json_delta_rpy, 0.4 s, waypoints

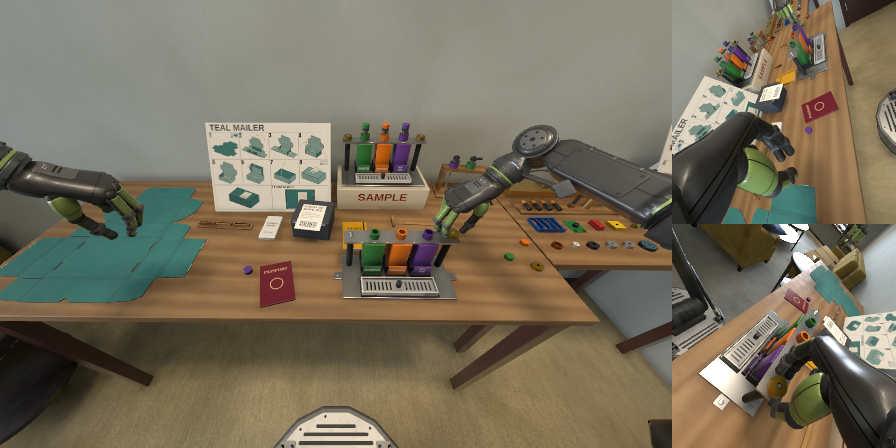R 494 -288 146, 0 0 -100, -15 99 0, 33, tips 15 22 124, 24 70 126, 6 71 125, -10 40 66, -21 39 60. L 399 399 238, 0 0 -100, -47 88 -1, 14, tips 15 -32 124, 23 -61 126, 7 -61 125, -10 -40 66, -21 -39 59. Base. Head 0 43. Camera 105 1 528, 73 0 -68, 0 -100 0

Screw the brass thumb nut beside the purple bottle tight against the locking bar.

{"right": {"position": {"x": 0.1, "y": 0.7, "z": -6.0}, "rotation": {"roll": 0.5, "pitch": 0.1, "yaw": -0.4}, "grip": 0.21, "thumb": {"thumb_x": 0.0, "thumb_y": 5.9, "thumb_z": 0.0}, "index": {"index_x": 0.0, "index_y": -7.4, "index_z": -0.3}, "middle": {"middle_x": 0.0, "middle_y": -6.9, "middle_z": 0.0}, "ring": {"ring_x": 0.0, "ring_y": 0.5, "ring_z": 0.1}, "little": {"little_x": 0.8, "little_y": -0.1, "little_z": -0.6}}, "left": {"position": {"x": 0.1, "y": 0.0, "z": -0.4}, "rotation": {"roll": 0.0, "pitch": 0.1, "yaw": 0.0}, "thumb": {"thumb_x": 0.0, "thumb_y": -0.2, "thumb_z": 0.0}, "index": {"index_x": -0.2, "index_y": -0.6, "index_z": -0.3}, "middle": {"middle_x": 0.0, "middle_y": -0.5, "middle_z": -0.7}, "ring": {"ring_x": 0.0, "ring_y": -0.1, "ring_z": 0.1}, "little": {"little_x": 0.2, "little_y": 0.1, "little_z": -0.1}}, "base": {"forward": 0.1, "left": 0.0, "turn_left": 0.0}, "head": {"pan": 0.1, "tilt": 0.0}}
